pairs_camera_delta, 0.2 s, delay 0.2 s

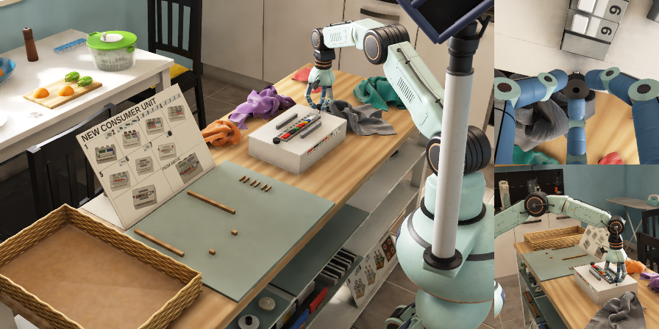R 259 -213 2103, -1 83 55, -61 -44 66, 20, tips 0 -18 145, 15 9 146, -16 9 146. Base. Camera 1074, 0 -84 -54

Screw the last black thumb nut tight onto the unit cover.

position x=+0 y=+8 z=+5 grip=-15 thumb thumb_x=+0 thumb_y=+7 thumb_z=-3 index index_x=-10 index_y=-3 index_z=-4 middle middle_x=+11 middle_y=-7 middle_z=-6 | base forward=+0 left=+0 turn_left=+0.0
